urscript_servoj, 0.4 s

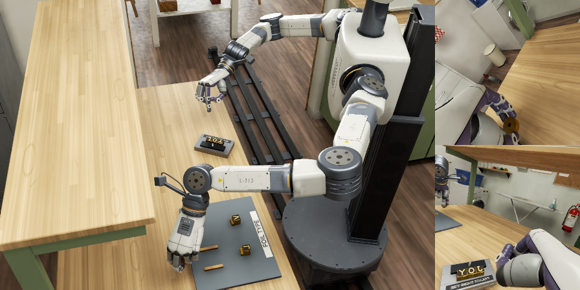R joints 68 31 -75 107 -123 35 -134, 526 92 103, -3 57 -82, 73 57 37, 0, tips 37 63 87, 17 57 127, 6 46 88, -11 43 89, -28 47 89. L joints 107 78 -117 81 58 -75 88, 512 662 52, 0 0 -100, -22 -98 0, 20, tips 15 -27 124, 25 -61 126, 7 -63 125, -10 -43 56, -22 -42 51. Torso joints 585. Base. Camera 326 1281 1004, 11 -74 -66, -99 -15 0
servoj([1.1891, 0.5462, -1.3134, 1.8741, -2.1473, 0.6119, -2.3311]) # right
rq_move(255) # right
set_thumb([0.037, 0.063, 0.087]) # right
set_index([0.017, 0.057, 0.127]) # right
set_middle([0.006, 0.046, 0.088]) # right
set_ring([-0.011, 0.043, 0.089]) # right
set_little([-0.028, 0.047, 0.089]) # right
servoj([1.8629, 1.3528, -2.0483, 1.4069, 1.0093, -1.3172, 1.5275]) # left
rq_move(203) # left
set_thumb([0.015, -0.027, 0.124]) # left
set_index([0.025, -0.061, 0.126]) # left
set_middle([0.007, -0.063, 0.125]) # left
set_ring([-0.010, -0.043, 0.056]) # left
set_little([-0.022, -0.042, 0.051]) # left
set_torso([0.585])
set_base([0.000, 0.000, 0.0000])

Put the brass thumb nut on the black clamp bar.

servoj([1.1881, 0.5424, -1.3142, 1.8688, -2.1479, 0.6099, -2.3328]) # right
set_thumb([0.021, 0.044, 0.081]) # right
set_index([0.017, 0.048, 0.124]) # right
set_middle([0.006, 0.043, 0.074]) # right
set_ring([-0.010, 0.040, 0.066]) # right
set_little([-0.022, 0.038, 0.061]) # right
servoj([1.8661, 1.3531, -2.0456, 1.4103, 1.0089, -1.3236, 1.5270]) # left
rq_move(242) # left
set_thumb([0.018, -0.045, 0.119]) # left
set_index([0.022, -0.050, 0.123]) # left
set_middle([0.006, -0.055, 0.122]) # left
set_ring([-0.010, -0.044, 0.056]) # left
set_base([0.000, 0.000, 0.0001])
